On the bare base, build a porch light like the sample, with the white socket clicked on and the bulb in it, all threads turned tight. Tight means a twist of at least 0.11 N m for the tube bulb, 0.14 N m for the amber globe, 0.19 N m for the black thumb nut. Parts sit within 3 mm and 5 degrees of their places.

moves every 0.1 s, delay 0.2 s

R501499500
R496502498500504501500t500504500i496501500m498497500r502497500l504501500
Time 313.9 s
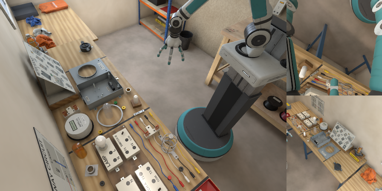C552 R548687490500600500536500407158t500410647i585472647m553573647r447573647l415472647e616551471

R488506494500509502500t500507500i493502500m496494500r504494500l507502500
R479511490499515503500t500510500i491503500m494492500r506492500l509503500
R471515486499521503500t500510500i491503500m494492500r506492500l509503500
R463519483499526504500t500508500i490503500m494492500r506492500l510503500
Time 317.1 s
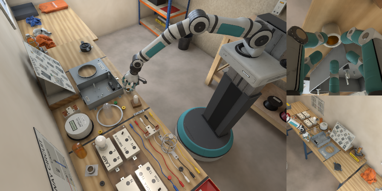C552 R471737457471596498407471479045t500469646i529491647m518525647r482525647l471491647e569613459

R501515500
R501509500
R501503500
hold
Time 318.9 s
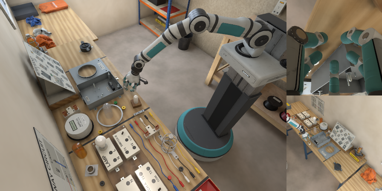C552 R475734458470596498407471479045t500469646i529491647m518525647r482525647l471491647e571608460

hold
hold
R498499510495510499500t500498500i502499500m501501500r499501500l498499500
R495499520489521499500
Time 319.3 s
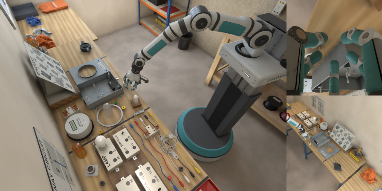C552 R475733457471596498407471479045t500469646i529491647m518525647r482525647l471491647e571607460

R492500529484529498500m501501500r499501500
R490500532482534497500
R489500532482534496500
R491501529484531495500
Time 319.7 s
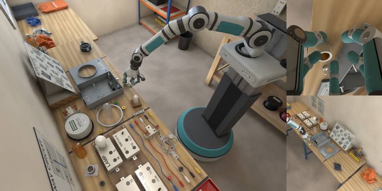C552 R472733466472595491405473516048t500468646i531490647m519526647r481526647l469490647e570609465

R494501523487524496500
R496500516491517497500
R498499508495509499500
hold
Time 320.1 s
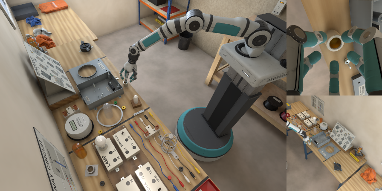C552 R468734478472594481421489560049t500467646i531490647m519526647r481526647l469490647e570619475

hold
hold
hold
hold
R502499499
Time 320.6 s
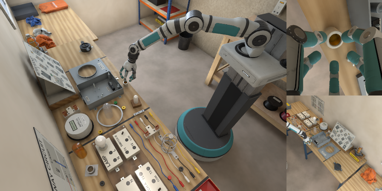C552 R468734478472594481422489562049t500467646i531490647m519526647r481526647l469490647e570620476

hold
R501498499
hold
hold
R496503496
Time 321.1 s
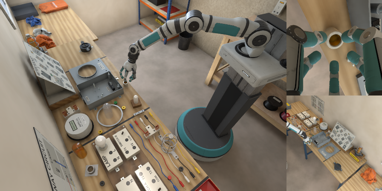C552 R468734478472594481422489562049t500467646i531490647m519526647r481526647l469490647e570619476

R491508492
R494512493
R498512498500501500500
R501513500
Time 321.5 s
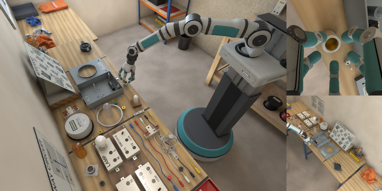C552 R465737476472594481422490562049t500467646i531490647m519526647r481526647l469490647e569626474

R502514500
R502512500
R501508500
R501503500
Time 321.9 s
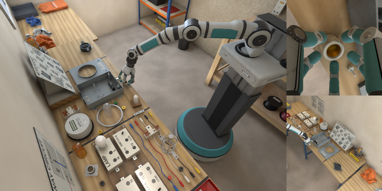C552 R465743476472594481423490562049t500467646i531490647m519526647r481526647l469490647e569632474

hold
hold
Rt500501501i498501500m499498500r501498500l502501500
Rt500504501i495502500m497496500r503495500l505502500
Rt500505500m497496500
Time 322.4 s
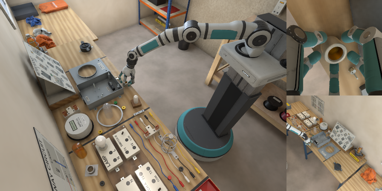C552 R465745476472594481423490562048t500468646i531490647m519526647r481526647l469490647e569633474

Rt500506500i495502500m496495500r504495500l505502500
Rt500506500i495502500m499499500r504495500l505502500
Rt500506500i495502500r501499500l500500499
Rt500504498i494502497m495494497r504495497l506502497
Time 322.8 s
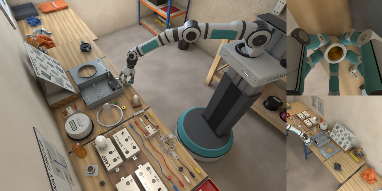C552 R465744476472594481423490562038t500474647i526492647m517523648r484521648l473491647e569633474

Rt500510494i484505492m488484491r510486491l516505492
Rt500516491i477507486m483477485r516478485l525508487
Rt500513493i481506490m487482489r513482489l520507490
R502498500m488483490
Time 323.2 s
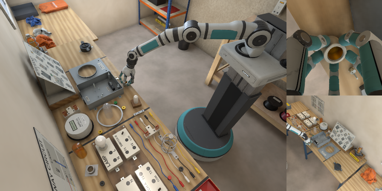C552 R465745476472594481423490562034t500476646i524492646m515521647r485520647l475492646e569633474

R503492502497504500500i483507491r513484490
R507485506493508499500
R517482515489513498500
R528483524485517496500
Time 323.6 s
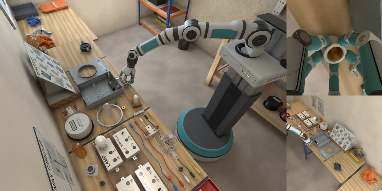C552 R466742477471593478426493567034t500476646i524492646m515521646r485520647l475492646e569629476

R538482534481522494500t500514493i481507489m487483489r514482488l520507489
R545480540478525492500t500516492i479508488m485481487r515480486l523507488
R548478542476526490500t500517491i477509486m484478485r516478484l525508486
R548478542474526489500t500518490i476509485r517477483l526508484
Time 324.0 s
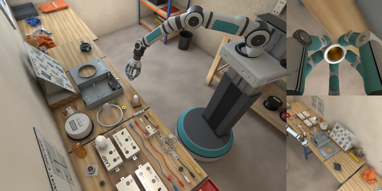C552 R478735488470589465447514583034t500476646i523492646m515521646r485520647l475492646e572617484

R548479543474525487500l526509485
R548479542475524485500i476509486
R545481539476521485500
R541482535478518486500
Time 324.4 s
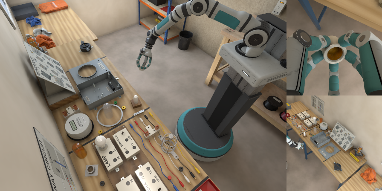C552 R501725508467576444492557582034t500476646i523492646m515521646r485520646l475492646e584606505

R535486529482514487500
R528488523485511488500
R521491517489508491500
R516494512492506494500
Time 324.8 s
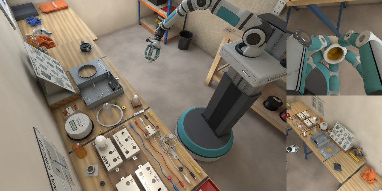C552 R514719520466566433519575564034t500476646i523492646m515521646r485520646l475492646e591605514

R509496506496503497500
hold
hold
hold
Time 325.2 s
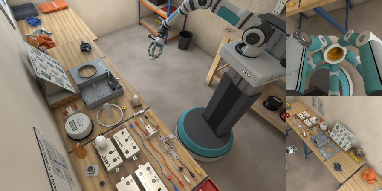C552 R520717524465562429529579554034t500476646i523492646m515521646r485520646l475492646e594606519

hold
R502498503508501498500
R503497507516503495500
R503496507519503494500
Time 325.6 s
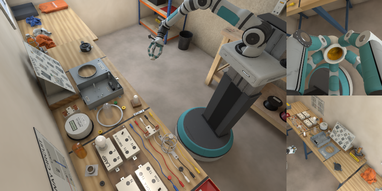C552 R520717524466563430529578555034t500476646i523492646m515521646r485520646l475492646e594606519

R503498507519503494500
R502499508519503494500
R502498508520503495500
R503498507520504495500
